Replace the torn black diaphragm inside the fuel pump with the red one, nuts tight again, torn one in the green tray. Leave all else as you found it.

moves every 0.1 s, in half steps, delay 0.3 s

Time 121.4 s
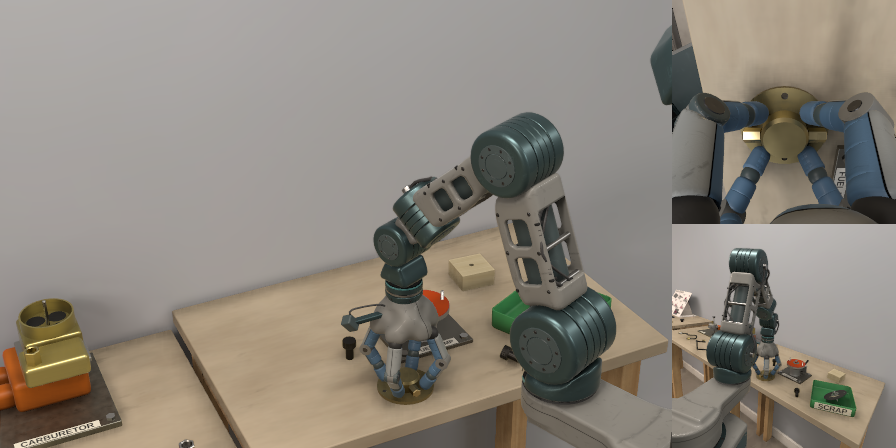C528 R518777631500600500536500593048t500467657i534500657m500534657r466500657e557660592

Rt500508496i487500494m500486494r514500494
Rt500513493i479500490m500477490r522500490
Rt500514494i477500490m500476490r523500490
Ri478500490
hold
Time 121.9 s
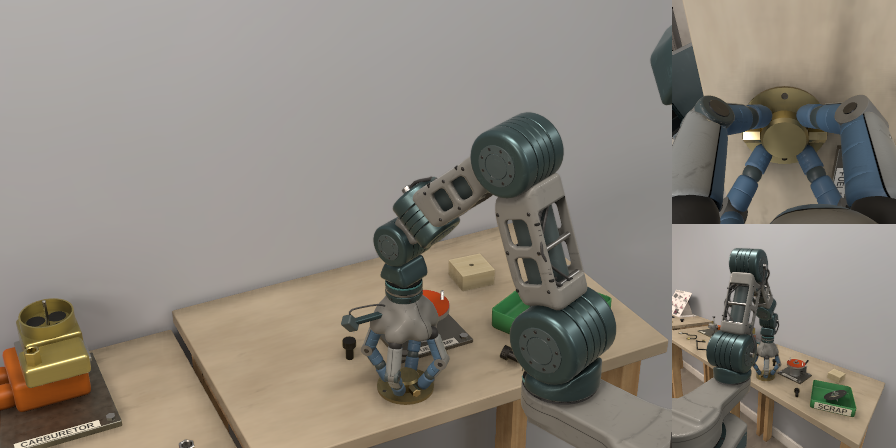C528 R518777631500600500536500593042t500471657i530500657m500532657r469500657e557660592

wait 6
R502494499
R502486499
R503468503
R504448509
R507426521
R510414530
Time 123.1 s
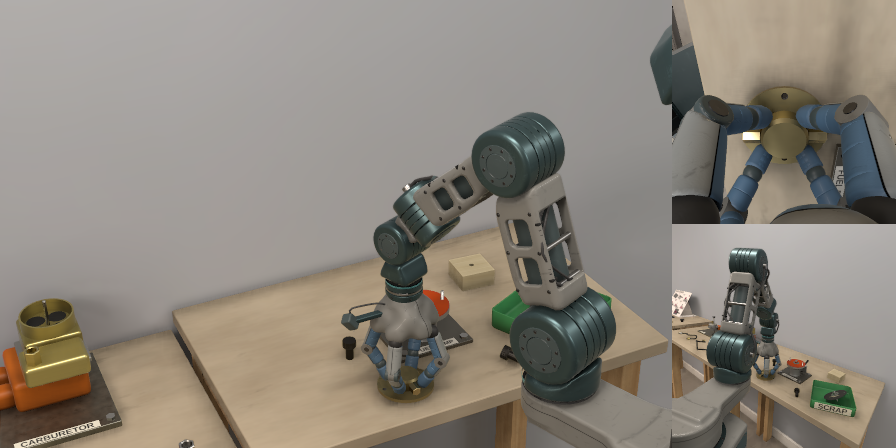C528 R518776631500600500536500593041t500471657i530500657m500531657r470500657e557660592

R513418543
R518432555
R521456571
R524476584
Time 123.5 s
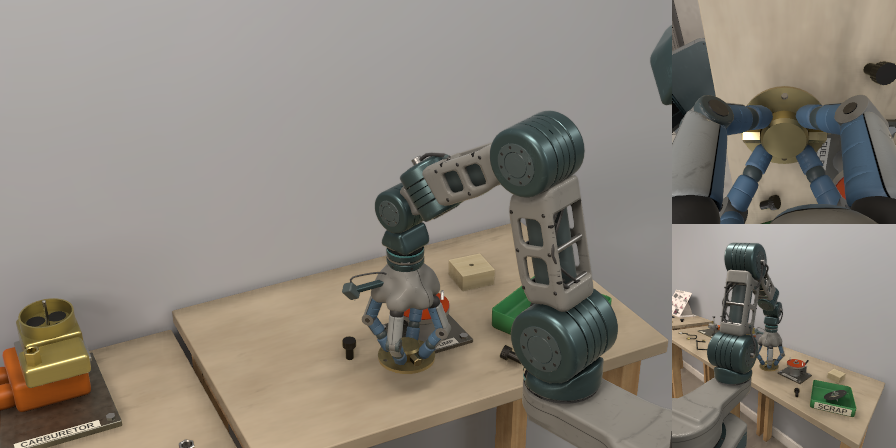C528 R519762635500600500536500593041t500471657i530500657m500531657r470500657e563658588

R527492589
R526500584
R522506569
R516512552
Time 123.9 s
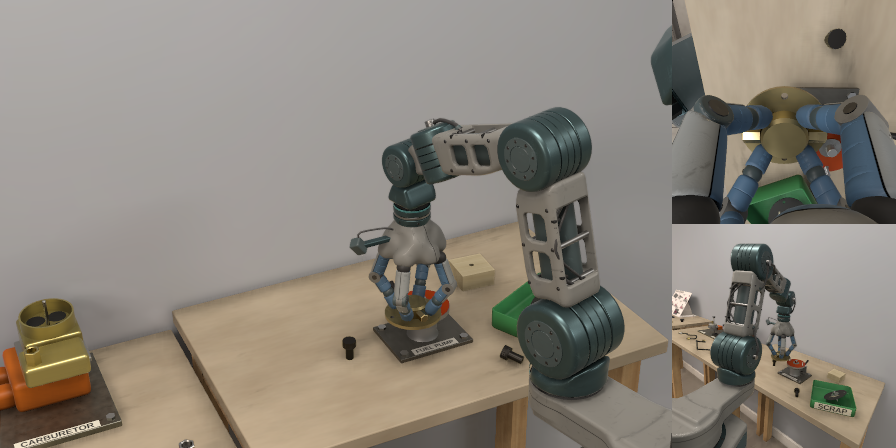C528 R523751649500600500536500593041t500471657i530500657m500531657r470500657e565659594

R510514530
R505512512
R502506501
hold
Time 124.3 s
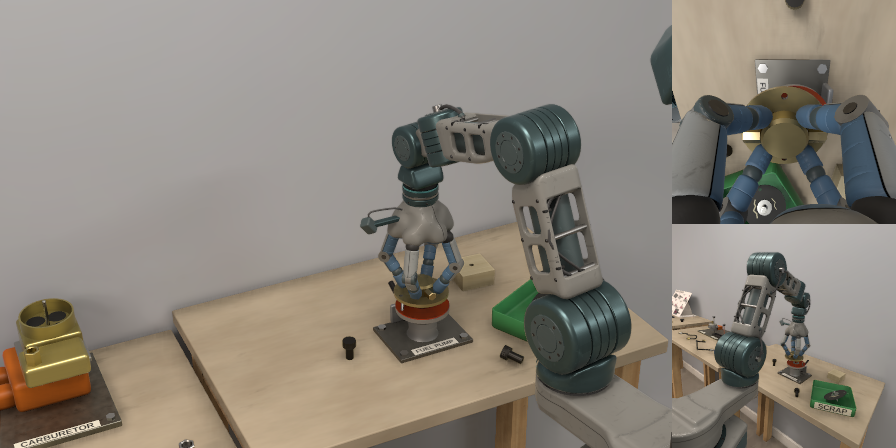C528 R527752665500600499536500593041t500471657i530500657m500531657r470500657e564662605

hold
hold
R503500497
R503502497
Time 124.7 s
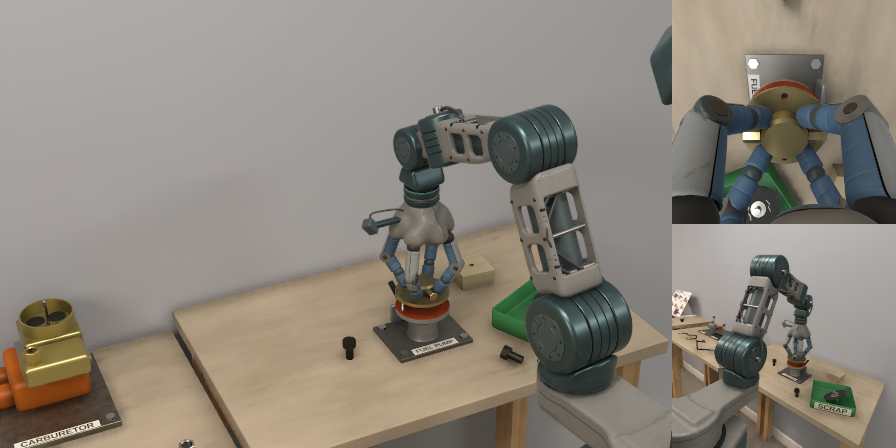C528 R527754667500600500536500593041t500471657i530500657m500531657r470500657e564663607

R503504497i478501490r523501490
R503506497i478501490r523501490
R502508499i478501490r522501490
R502510499i478501490r522501490
R503508497i478501490r522501490
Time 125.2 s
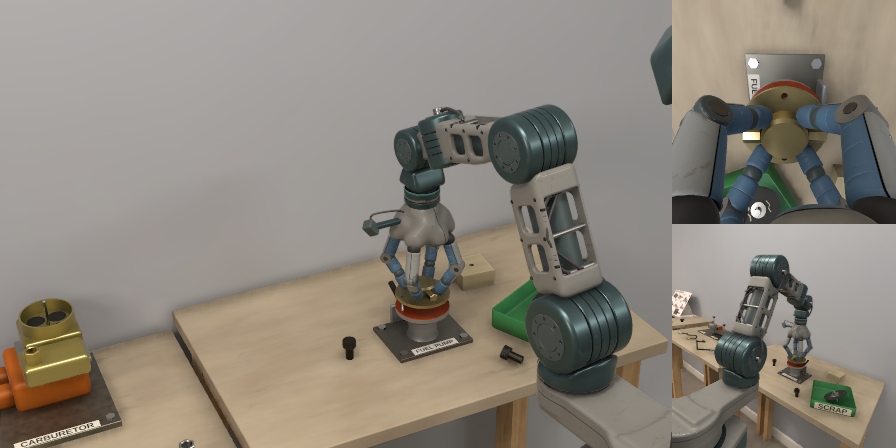C528 R528755667500600500536500593041t500471657i530500657m500531657r470500657e564663607

R501504496i478501490r522501490
R501502496i478501490r522501490
Ri478501490r523501490
Rt500513495i478501490r523501490
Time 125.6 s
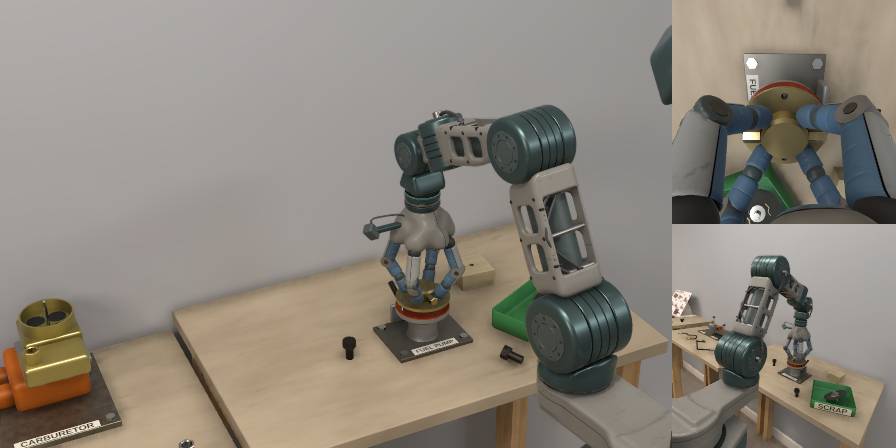C528 R528757667500600500536500593041t500471657i530500657m500531657r470500657e564663607

Ri478501490r522501490
Ri478501490r522501490
Ri478502490r522502490
R501504496i478502490r523502490
R501508496i478502490r523502490
R501514496i478502490r523502490
R503514497i478502490r522502490
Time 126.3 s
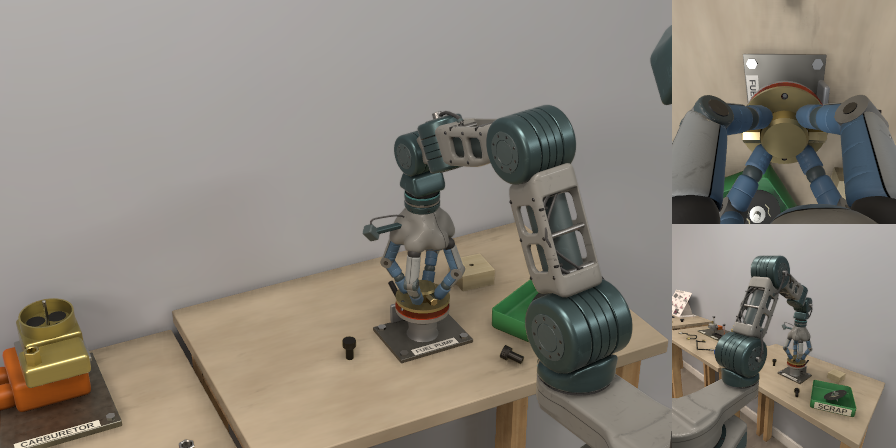C528 R528757667500600500536500593041t500471657i530500657m500531657r470500657e564663607

R503510497i478502490m499477490r522502490
R502504499i478502490m499477490r523502490
Ri478502490m499477490r523502490
Ri478502490m499477490r522502490
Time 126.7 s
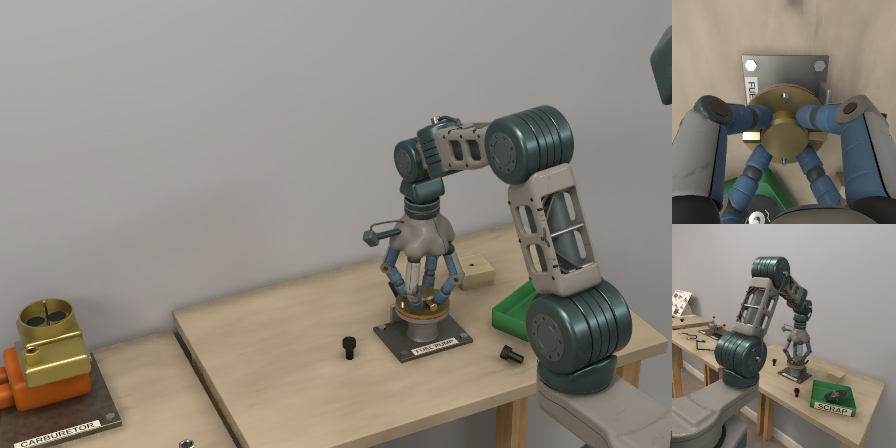C528 R528760667500600500536500593041t500471657i530500657m500531657r470500657e563664608

Ri478502490m499477490r522502490
R501502496i478502490m499477490r523502490
R501504496t500510496i483501493m499483493r517501493
Rt500503499i494500498m500494498r506500498
Rt500499500i501500500m500501500r499500500
Rt500497500i503500500m500503500r497500500
Rt500495500i505500500m500505500r495500500
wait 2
Ri503500500r497500500
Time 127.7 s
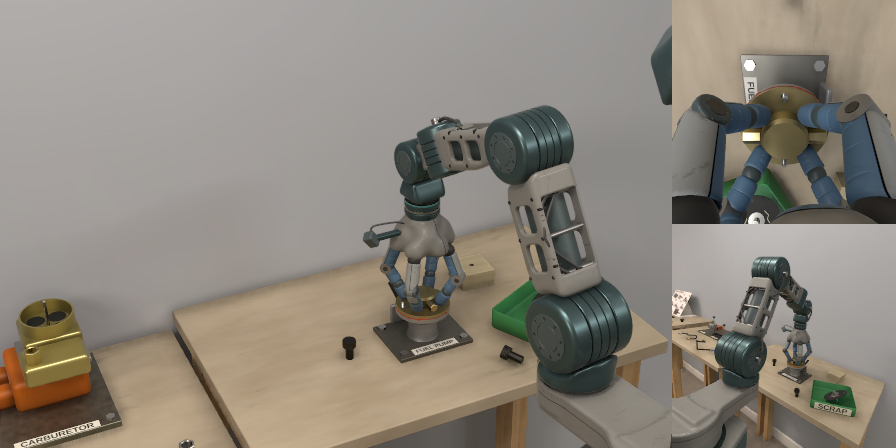C528 R528760667500600500536500593046t500469657i532500657m500534657r468500657e563664608

Rm500502500
R502500499
R502498499
R503492497
R504482495500502500500t500499500m500499500
R513474489500510500500t500498501
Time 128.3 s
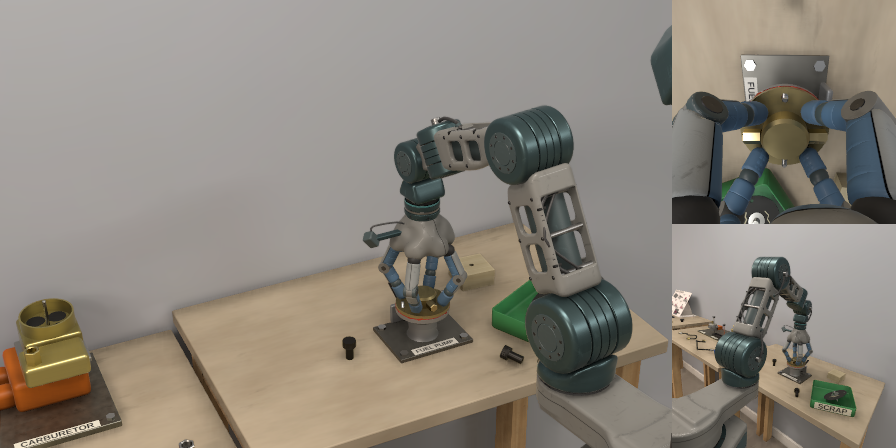C528 R528760667500600500536500593053t500465657i536500657m500537657r463500657e563664608

R528472483500522500500i501500501
R552480469500540500500m500500501r500500501
R572490458500556500500t500499500
R585502449500566500500e537484467
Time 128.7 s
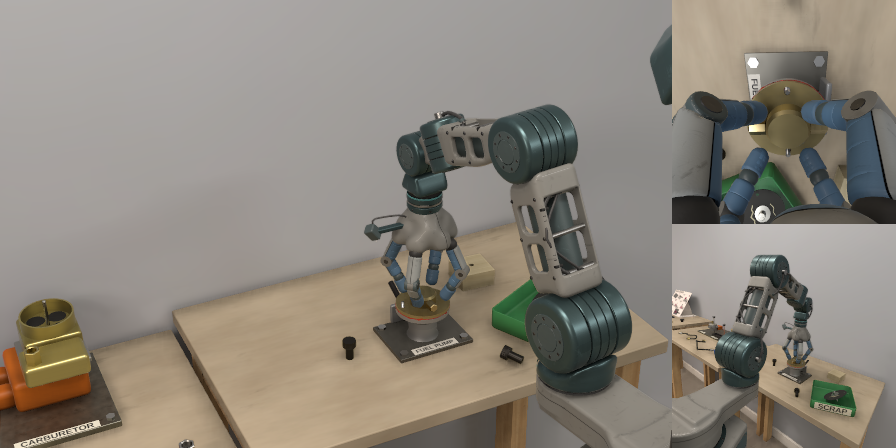C528 R529756666500600500541500591054t500464657i536500657m500537657r463500657e564663607

R590514449500570500500t500504500i495500500m500495500r505500500
R589528451498570499500t500505499i493500498m500494498r506500498
R582538453498566499500t500504500i496500500m500496500r504500500
R565546460500558500500t500505499i492500498m500492498r508500498
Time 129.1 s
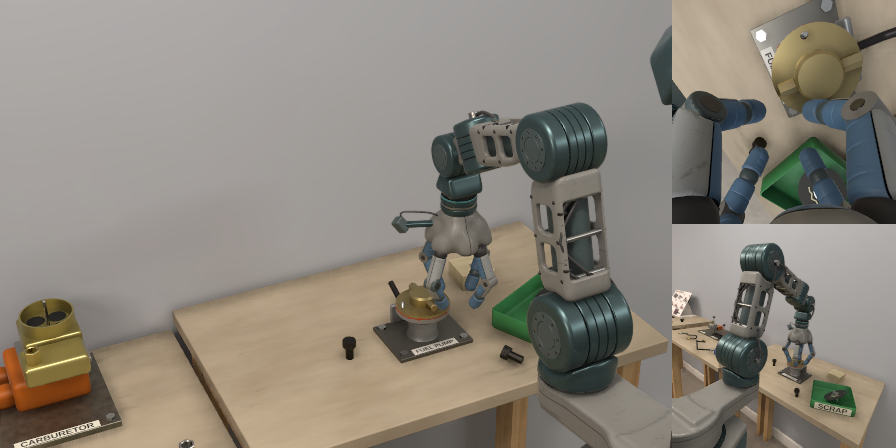C528 R544755658500600500574500567056t500463658i537500658m500537658r463500658e572658597

R548548472500548500500t500499500i501500500m500501500r499500500
R526542482499532498500t500499501i501500501m500501501r499500501
R511530491499518498500t500498501i503500501m500503501r497500501
R503516497500508500500
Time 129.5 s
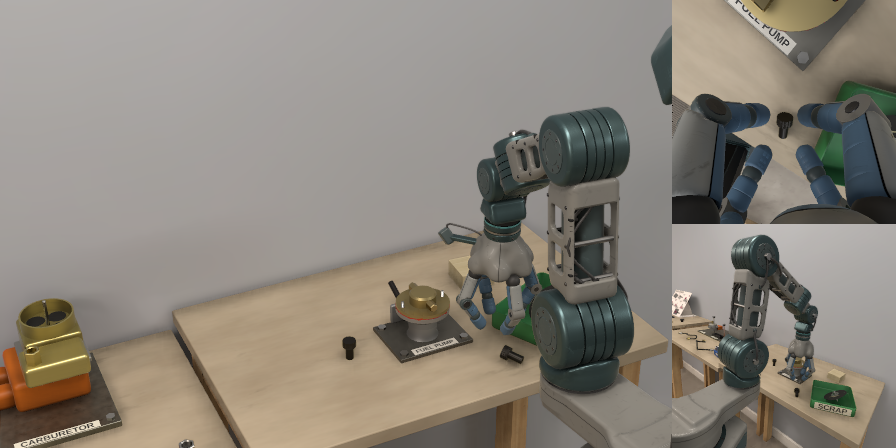C528 R560763649499600500596501527042t500469657i530500657m500530657r470500657e578657590

hold
hold
hold
hold
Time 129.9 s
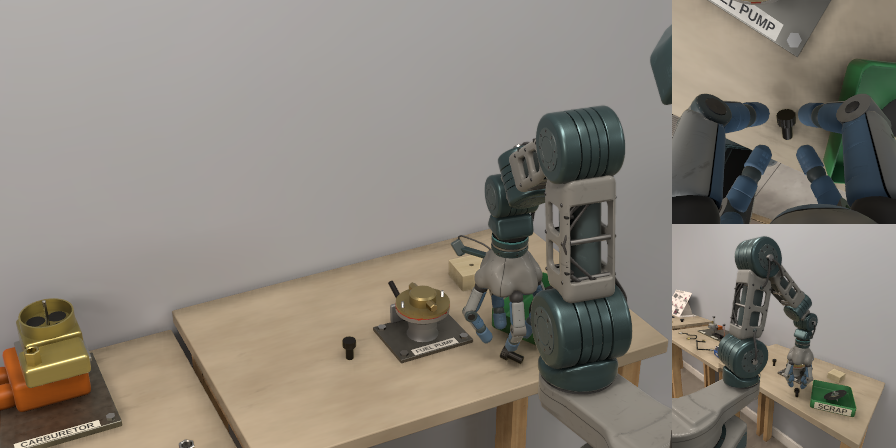C528 R562768648500600500599500515047t500467658i532500657m500532657r468500657e577657592

R501500496
R501504498
R501512498500496500500
R500522500500494500500
R502532501500494500500
R502534501502494501500
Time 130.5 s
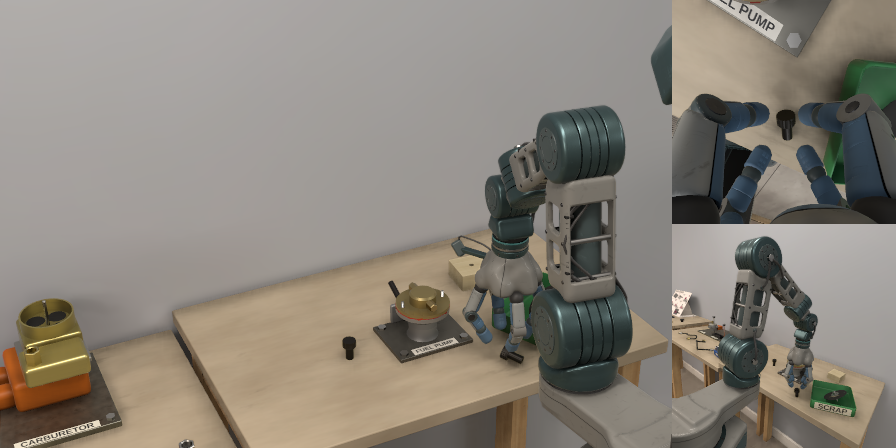C528 R562769648500600500599500515047t500467658i532500657m500532657r468500657e577657592

R501532498
R501524496
R501516496
R501508498
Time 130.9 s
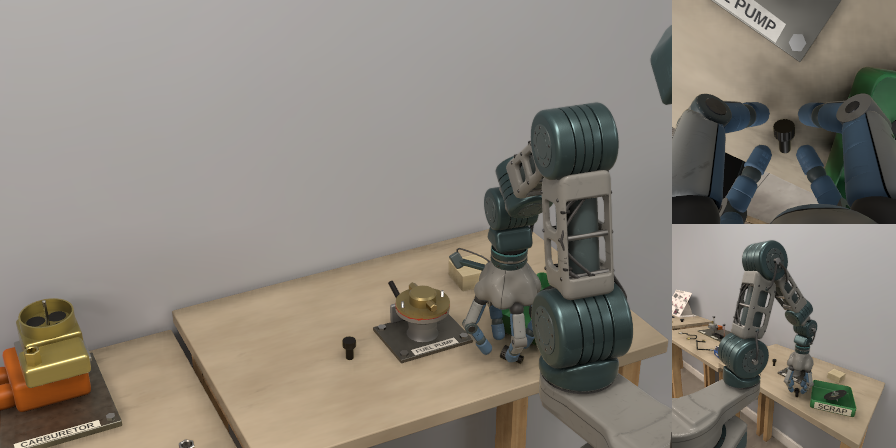C528 R562775649500600500598500520047t500467658i532500657m500532657r468500657e576658597

R501504498
hold
hold
Rt500506500i495500500m500495500r505500500
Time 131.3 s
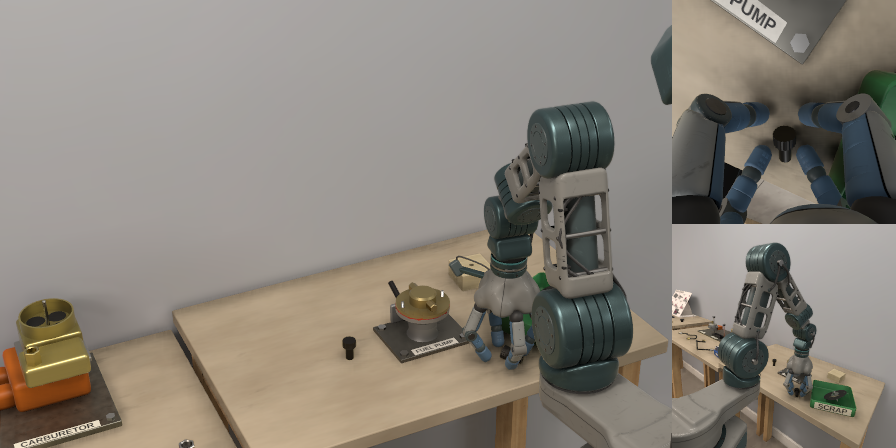C528 R561778649500600500598500520047t500467658i532500657m500532657r468500657e575659600

hold
Rt500506500i495500500m500495500r505500500
Rt500506500i495500500m500495500r505500500
Rt500506500i495500500m500495500r505500500
Rt500506500i495500500m500495500r505500500
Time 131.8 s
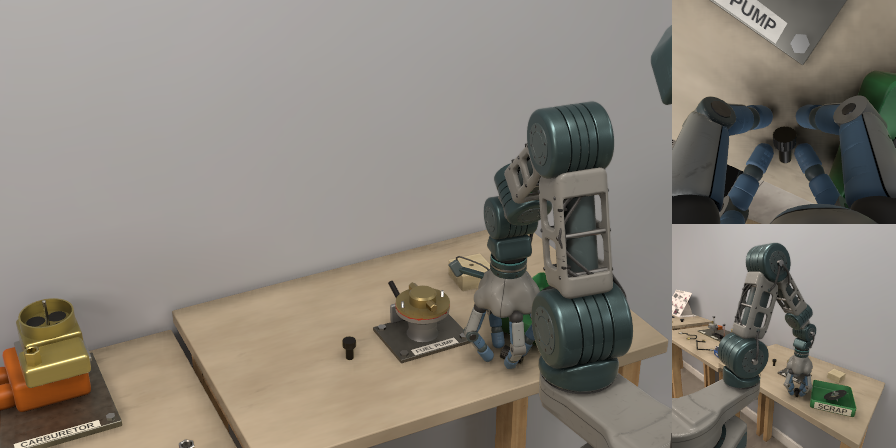C528 R561778649500600500598500520038t500472658i529500657m500529657r471500657e575659600

Rt500506500i495500500m500495500r505500500
Rt500506500i495500500m500495500r505500500
Rt500506500i495500500m500495500r505500500
Rt500501499i495500500m500500499r500500499
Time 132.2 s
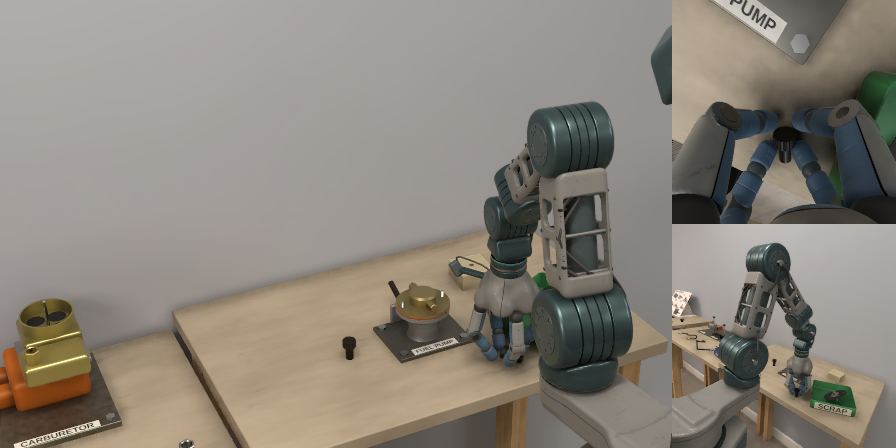C528 R561778649500600500598500520026t500479658i523500657m500523657r477500657e575659600

Ri495500500m500500499r499500499
Rt500504498i499500499m500496498r504500498
Rt500508498i494500497m500490497r510500497
Rt500511496i489500494m500484494r516500494
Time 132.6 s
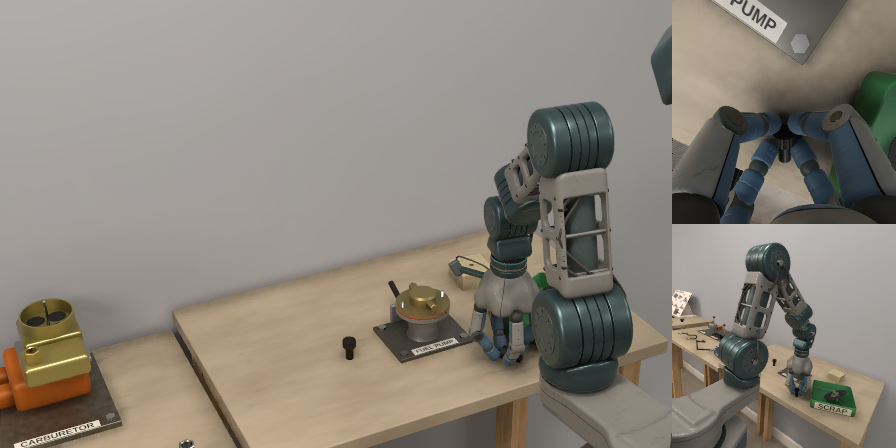C528 R561778649500600500598500520022t500482658i518500658m500522658r478500658e575659600

Rt500512494i485500492m500482492r518500492
hold
Ri487500493
Rt500509496i490500495m500485493r514500493
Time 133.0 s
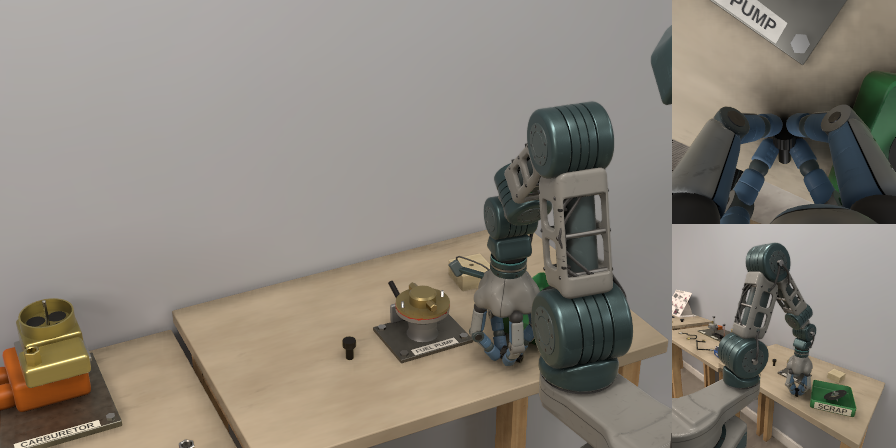C528 R561778649500600500598500520018t500484658i517500657m500521658r480500658e575659600

Rt500507496i492500496m499488494r512500494
Rm499487494
Rm499487494r513500494
Rt500508497m499487494
hold
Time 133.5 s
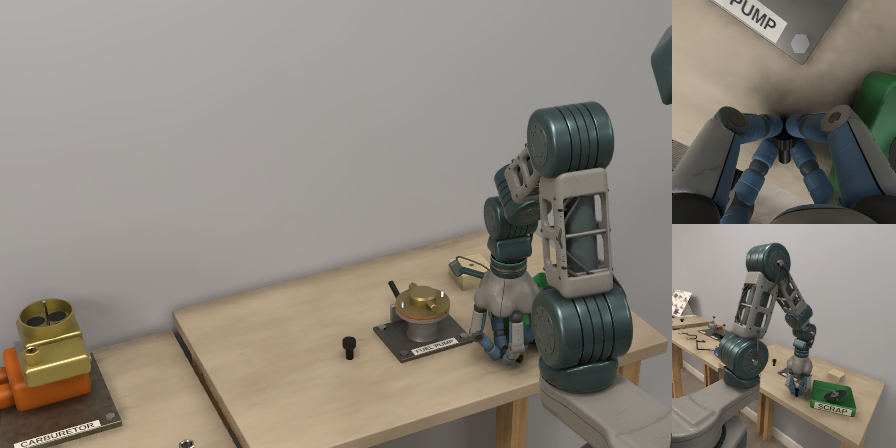C528 R561778649500600500598500520018t500484657i516500657m500521658r479500658e575659600

hold
R502496499
R502488499i492501496m499487494r513501494
R500468500501498502500i492501496m499487494r513501494
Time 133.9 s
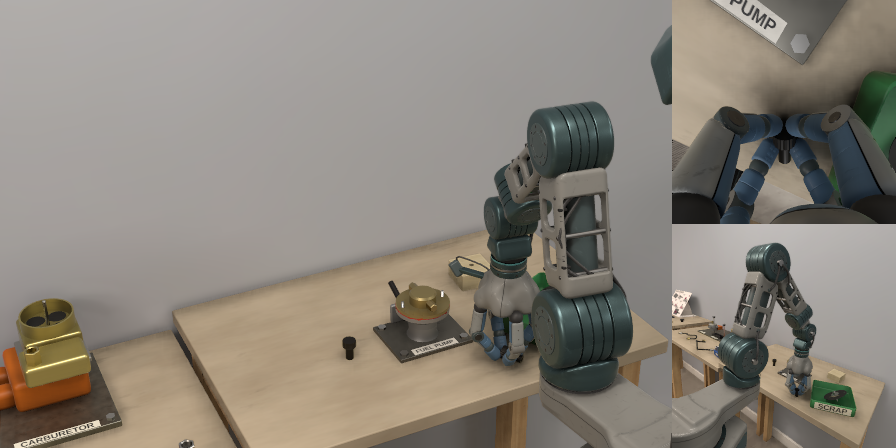C528 R561778649500600500598500520018t500484658i516500657m500521658r480500658e575659600

R496448501500496506500i492501496m498487494r513501494
R489428503502496513500i492501496m498487494r513501494
R485418508505494520500t500509496i491501495m498485493r515501493
R480422511506492524500t500510495i489501494m498484492r516501492
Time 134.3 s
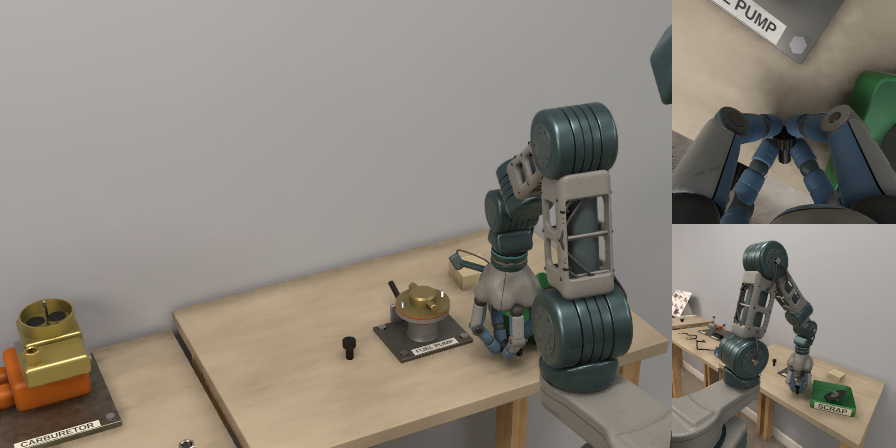C528 R561774649498600501598501521018t500484658i516500657m500521658r479500658e576658597

R477434514506490531500t500511495i488501494m498482492r518501492
R472448517509490536500i488501494m498482492r518501492
R470458516510490538500i488501494m498483492r517501492
R470462516510490538500i488501494m498483492r517501492
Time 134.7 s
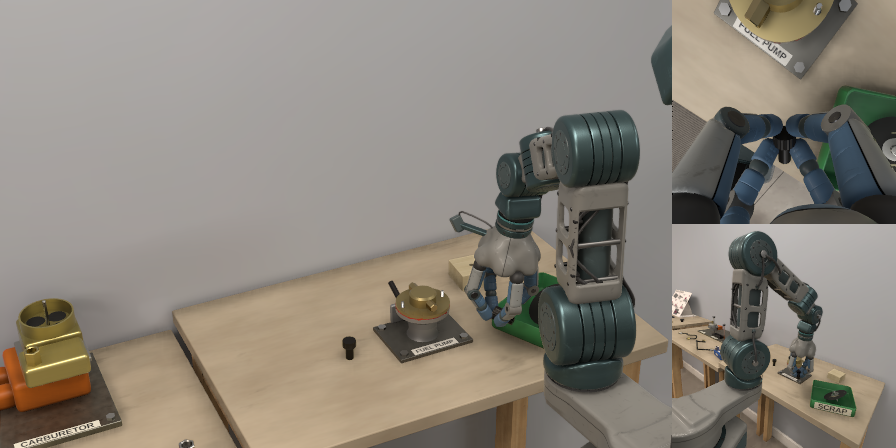C528 R557757651484599504595515526018t500485658i516500656m500521658r480500658e581656587

R470464518512490539500i488501494m498483491r517501491
R470470516513492541500i488501494m498483491r517501491
R473480515513492541500i488501494m498483491r517501491
R475490514514492539500i488501494m498483491r517501491
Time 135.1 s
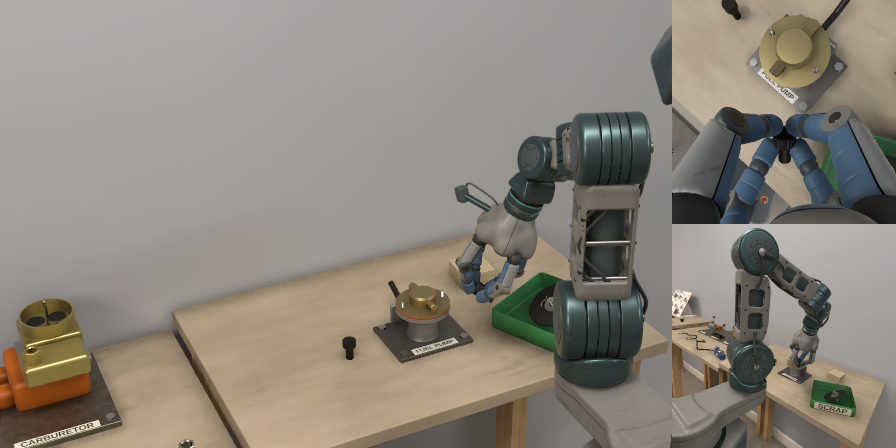C528 R550748655459591508587536535017t500485658i516500656m500521658r480500658e586656586

R475500514514492539500i489501494m498483491r517501491
R476504512514492539500t499510495i489501495m497483492r517501492
R478506512514494539500t499510495i489501495m497483492r517501492
R478506512516494540500t499510495i489501495m497483492r517501492
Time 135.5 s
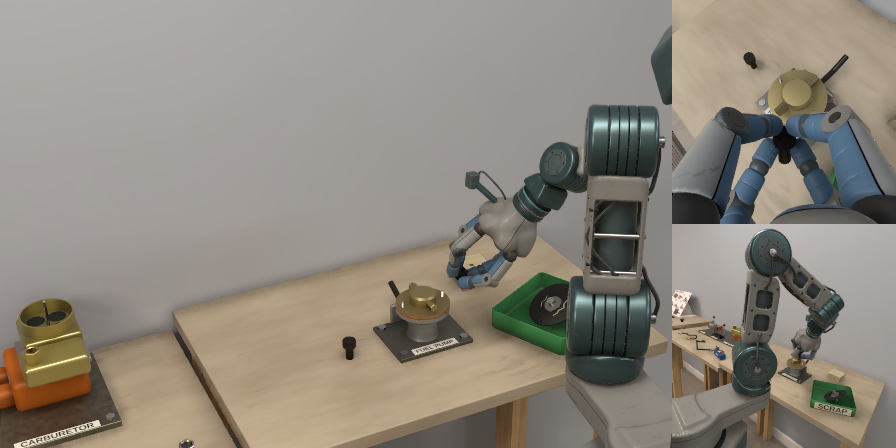C528 R543744659436575513572554544017t500485658i516500656m500521658r480500658e591657592

R478506510516496538500t499510495i489501494m497483492r517501491
R478508510516496538500t499510495i489501494m497483492r517501491
R476508510516496538500t499510495i489501494m497483492r517501491
R476510512517498536500t499510495i489501495m497483492r517501492
